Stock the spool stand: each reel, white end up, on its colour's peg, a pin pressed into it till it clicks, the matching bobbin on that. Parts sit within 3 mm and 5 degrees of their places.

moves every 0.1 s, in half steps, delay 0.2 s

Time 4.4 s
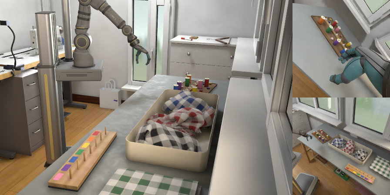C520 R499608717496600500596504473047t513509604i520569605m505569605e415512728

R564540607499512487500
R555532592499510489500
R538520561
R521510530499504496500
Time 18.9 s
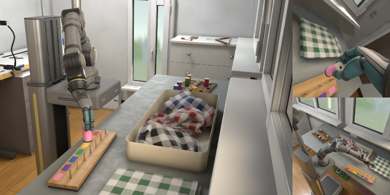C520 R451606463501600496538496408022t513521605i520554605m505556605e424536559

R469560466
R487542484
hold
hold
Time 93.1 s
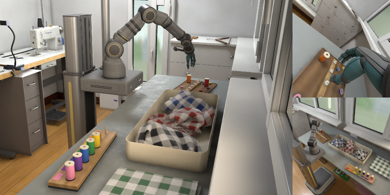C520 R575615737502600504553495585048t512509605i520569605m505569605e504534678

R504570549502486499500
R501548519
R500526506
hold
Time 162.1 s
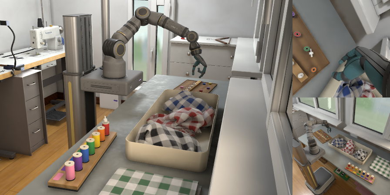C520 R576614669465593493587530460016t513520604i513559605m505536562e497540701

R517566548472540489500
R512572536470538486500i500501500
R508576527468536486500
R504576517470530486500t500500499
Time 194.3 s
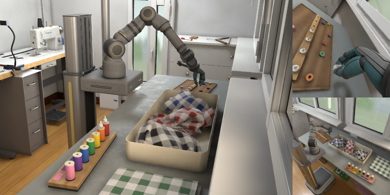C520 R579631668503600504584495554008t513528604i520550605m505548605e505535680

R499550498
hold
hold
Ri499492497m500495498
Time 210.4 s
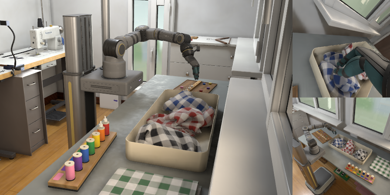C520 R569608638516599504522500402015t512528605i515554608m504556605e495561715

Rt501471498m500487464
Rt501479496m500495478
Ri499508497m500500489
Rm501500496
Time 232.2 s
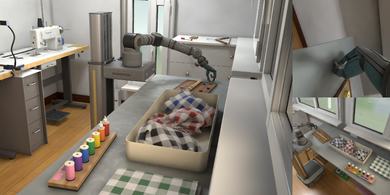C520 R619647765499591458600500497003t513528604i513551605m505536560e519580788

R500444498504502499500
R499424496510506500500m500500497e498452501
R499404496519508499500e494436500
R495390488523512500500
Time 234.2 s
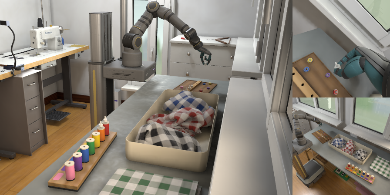C520 R595607718505599516595500470004t513529604i514551605m505538552e513525759

R449500401523510491500t501508498i501492498e519496439
R460500422518508492500t501505499i500496499
Ri500495499m500500501
R490500481
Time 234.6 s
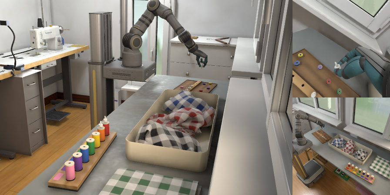C520 R587607702511595529593500463004t513528604i513552605m505538552e516524748

Rm500500502
hold
hold
B500498500
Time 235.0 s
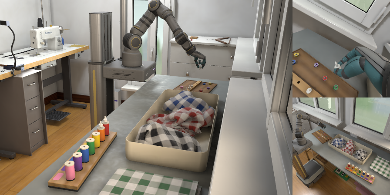C520 R585607698513594532592500462004t513528604i513552605m505538554e517524747

B500492500
B500483500
B499473500
B499464500
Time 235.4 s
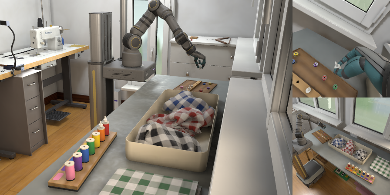C520 R584607696513594531592500462004t513528604i513552605m505538554e516524744

B499456500
B499449500
B499442500
B499436500
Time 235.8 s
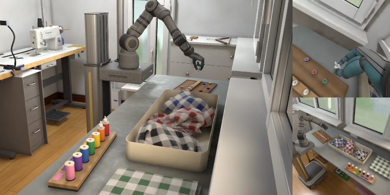C520 R579607680513594531592500462004t513528604i513552605m505538554e510524728

B499431500
B498428499
B498426499
Rt500505499i501494498 B499424500
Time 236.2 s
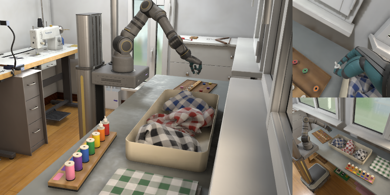C520 R570607654513594531592500462004t513528604i513552605m505538554e502524703

B499424500
R501500496 B499425500
B498428500
B499431500
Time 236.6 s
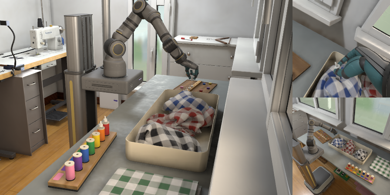C520 R560607625513594531592500462005t513528605i513552605m505538554e492524674

B499436500
B499441500
B499448500
B499455500
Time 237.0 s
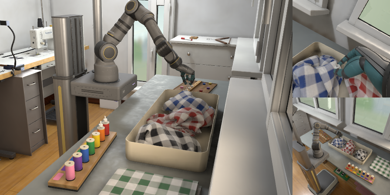C520 R552607600513594532592500462005t513528605i513552605m505538554e484524649

B499464500
B499473500
B500482499
B500491500
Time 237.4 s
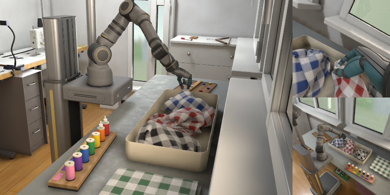C520 R547607585513594532592500462005t513528605i513552605m505538554e479524634

hold
hold
hold
hold
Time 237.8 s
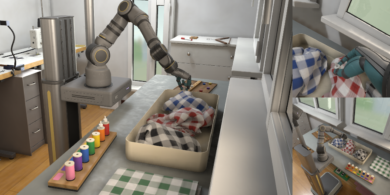C520 R546607583513594531592500462005t513528605i513552605m505538554e478524632

R480500472502508499500
R462500447507516498500
R440500419512524495500
R431500406514528493500e506500458
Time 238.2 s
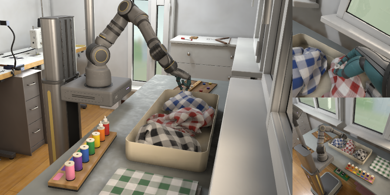C520 R545607581514594532592500460005t513528605i513552605m505538554e478524632

R426500401515532491500e509502455
R423502403513534491500e510506453
R421502404513534491500e509506449
R418502405513534491500e508508444
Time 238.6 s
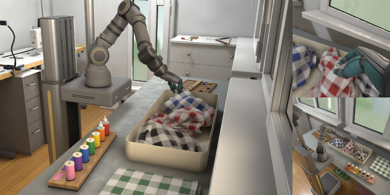C520 R533607565525590536583500444005t513528605i513552605m505538554e479524623

R414502406513534489500e506510442
R414502408514536487500e505512439
R411502410514536485500
R410502414514538485500
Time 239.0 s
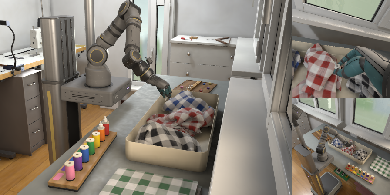C520 R520607549537585536570500429005t513528605i513552605m505538554e480525614

R408502415512538484500
R404502420510538484500
R402502424511538482500e490520434
R399502427511540480500
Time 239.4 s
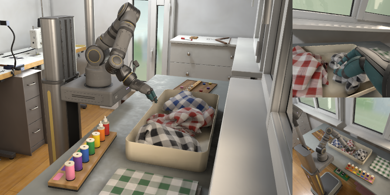C520 R507608537550580534556500417005t513528605i513552605m505538554e480527606

R395502433509540480500
R394502438508542477500
R390502446506542477500
R389502450506542475500
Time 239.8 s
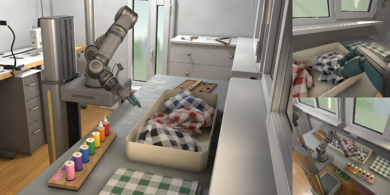C520 R489608524567570524534500406005t513528605i513552605m505538554e476531592

R390506454504542474500
R394508455504542474500e465526442
R397518458502542476500
R402528461500542475500
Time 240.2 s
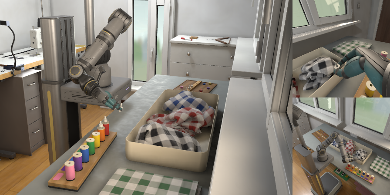C520 R471608515581559508510500401005t513528605i513552605m505538554e470534582

R414548466498542475500
R426564473498540475500
R449574481498528483500
R470572488
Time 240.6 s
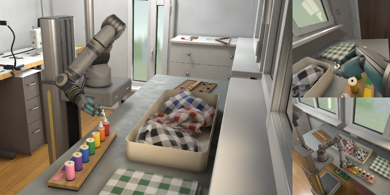C520 R456614508588546488487500401005t513528605i513552605m505538554e464541572

R487552495t500508497
R496528499500502500500t500509497i501493498m500500499
Rt500506498i501495499
hold
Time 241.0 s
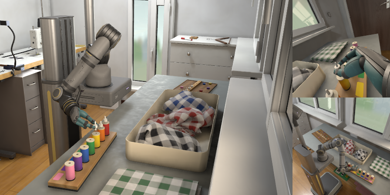C520 R452623506589543482480500402004t512529604i513552605m505538554e461548566

Rt500505499m500500501
hold
hold
hold
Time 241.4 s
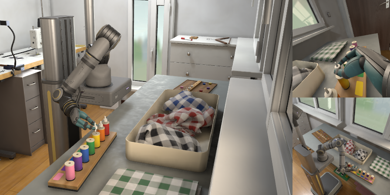C520 R452624507589543482480500402004t512528604i513552605m505538554e461548566

R504498501
hold
hold
hold
hold
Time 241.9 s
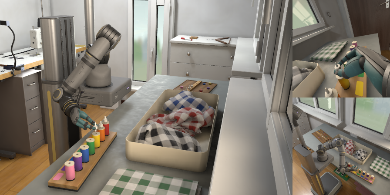C520 R453623507589543482480500402004t512528604i513552605m505538554e461548566

R500504502
R501508502502500500500
R501510502t501505498
R501510502504500501500
R502510500
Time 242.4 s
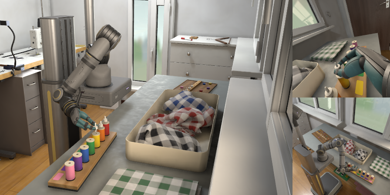C520 R453625507589543482480501402004t512528604i513552605m505538555e461549566

R502512500
R502514500
R500514500
R500514500
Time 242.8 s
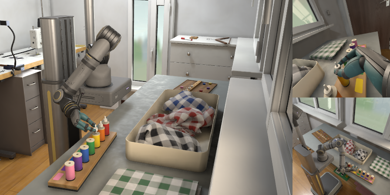C520 R453626507588543483480502402004t512528604i513552605m505538555e461550566

R502514500t501506499i500494498
Rt500507498i500492497e505512497
Rt500508498i501491497m500500499
Rt500509497i502490497
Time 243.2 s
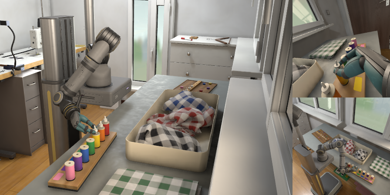C520 R452628507589543483480502402004t514529604i513552605m505538555e461551565

Rt500511497i502489497
Rt499512496i502488496m500500499
hold
hold
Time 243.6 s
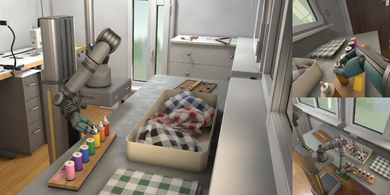C520 R452628507588543483480501402003t514529604i513552605m505538554e461552565

Rt501509497i501488496
Rt501508497i501489496
Rt501506498i501491497
Rt500501500i500497499m500500499
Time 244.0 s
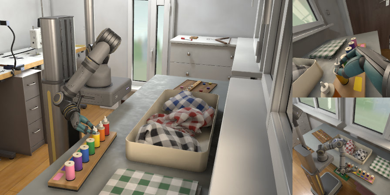C520 R453628507588543482480501402001t513531603i513551605m505538553e461552565

Rt501500500i500498500m500500501
Rm500499502
Rm500499503
Rt500501500i500497499m500500503
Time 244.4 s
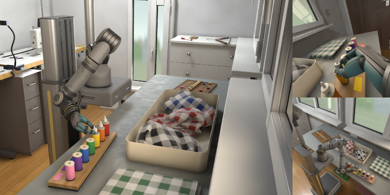C520 R453629507588543483480501402001t513531603i513550605m505537554e461552565

hold
hold
Ri500499500m500500501
Rt500497500i500502500m500500502
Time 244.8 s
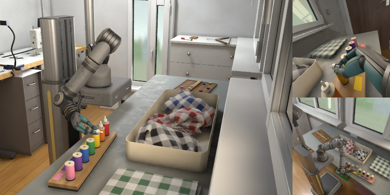C520 R453629507588543483480502402000t514531604i513549604m505537556e461552565

Rt499492501i499506501m500501503
Rt499490501i499509501m500501503
Rt499491501i499508501m500500502
Ri499507500m500500502
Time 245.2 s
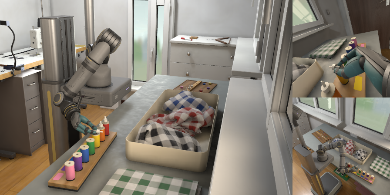C520 R453629507588543483480502402007t513525604i513553605m506538559e461552565

Rt500498500i499506500
hold
R502502499m500499501
R507498496499496504500i500499500
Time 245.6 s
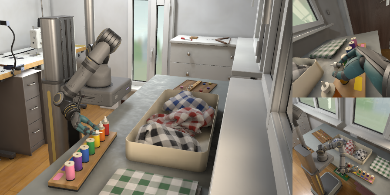C520 R453629507588543483480502402015t513521605i512560605m506538561e461552565

R514496495498494510500i500498500
R518492494500494523500i500497500m500500501
R517492496504498534500
R513492497508500543500
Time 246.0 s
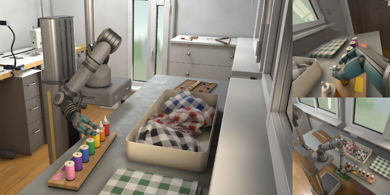C520 R454629507587547485482500402015t513521604i512559605m506537562e463551566

R511492499509500546500
R507492498509500548500
R507492498509500548500
R506494500507500547500
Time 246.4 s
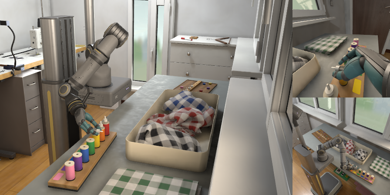C520 R456628506573568488483500402014t513521604i512558605m506537562e470545572

R506494500507500547500e549486549
R506494500509500548500
R507494498509500548500
R509494498509500548500
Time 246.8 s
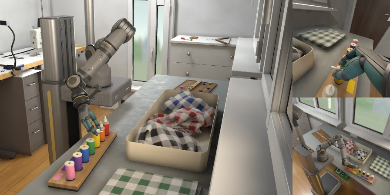C520 R456628506552585491483500402014t513521604i512558605m506537562e478542580

R509496498509500548500
R509496498509500548500
R507498498509500548500
R507498498507500547500
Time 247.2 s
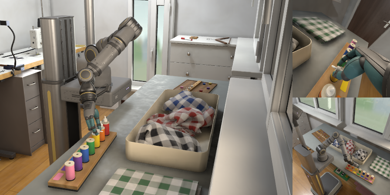C520 R456628506528596496483501402014t513521604i512558605m506537562e484541588

R506500500507500547500
R509500498507500547500
R509500498509500548500
R509500496509500548500
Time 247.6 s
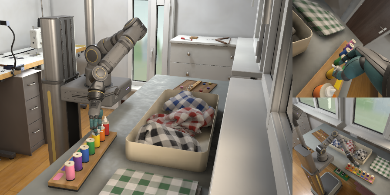C520 R456628506502600500483500402014t513521604i512558605m506537562e489544593

R507500498509500548500
R509502498507500547500
R506502500506500543500
R504502499505500530500
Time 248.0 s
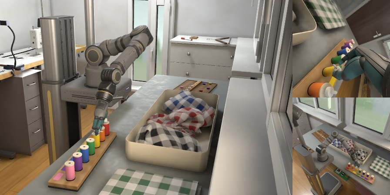C520 R457628506475597505483500402014t513521604i512558605m506537562e498555598

R502500500
hold
hold
hold
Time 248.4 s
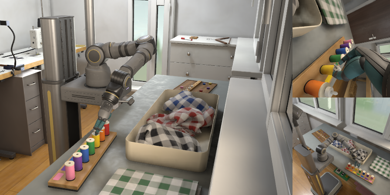C520 R457628506463593506483500402014t513521604i512558605m506537562e501563601

hold
hold
R498500500
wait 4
R500498500
hold
hold
hold
Rt500503500i500498500
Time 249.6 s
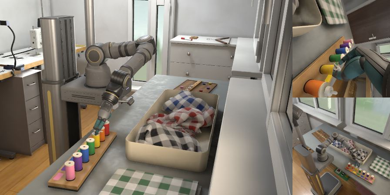C520 R457628506463593506483500402014t513521604i512558605m506537562e501562601

Rt500505500i500496500
Ri500496500
Rt500504500i500496500
Rt500504500i500496500
Rt500504500i501496500
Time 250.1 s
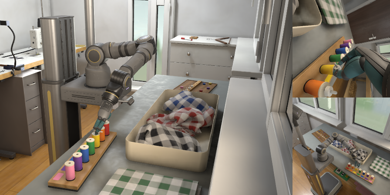C520 R457628506463593506483500402008t513525604i513554605m506537562e501562601

Rt500501500
Rt501505498i501495498m500500499
Rt501511496i501490496m500500497
Rt502515495i502486495
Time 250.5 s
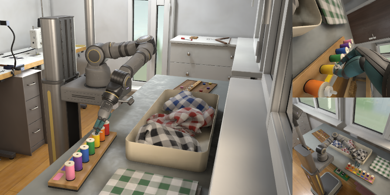C520 R457628506463593506483500402006t513526605i513552606m506537562e501562601

R500498500t501514495m500500497
R500494500m500500497
R500488500
R500482500m500500497
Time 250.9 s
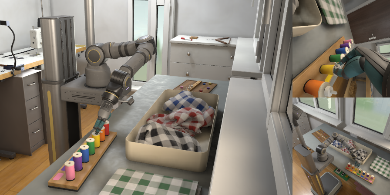C520 R457628506463593506483500402004t513528604i513551605m506537559e501562601

R500478500
hold
R500490500m500500498
hold
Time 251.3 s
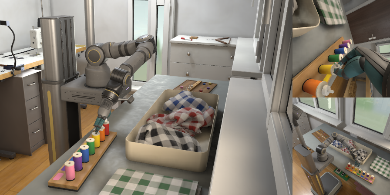C520 R457625506463593506483500401003t513528604i513551605m506537556e501561601

hold
Rm500500498
hold
R498498500498500491500e497490497
R496496501496500476500
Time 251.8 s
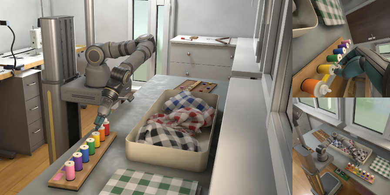C520 R456624506463593506483500402003t513528604i513551605m506537553e501561601

R492494500493500463500
R489494501491500454500
R489496501492500451500
R491496502490502450500e428408468
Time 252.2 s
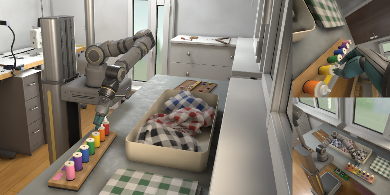C520 R456624506479598504483500401003t513528604i513551605m506537553e496551599

R491496502492502451500e432428468
R491496502490502450500e439448470
R491496502490500450500
R489498501490500450500
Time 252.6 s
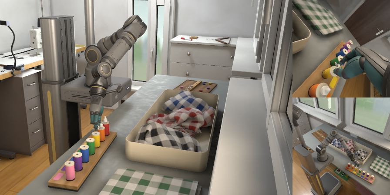C520 R456624506503600499482500402003t513528604i513551605m506537553e488540595

R492498500489500452500
R492500500489500452500
R492500500490500450500
R491502502490500450500
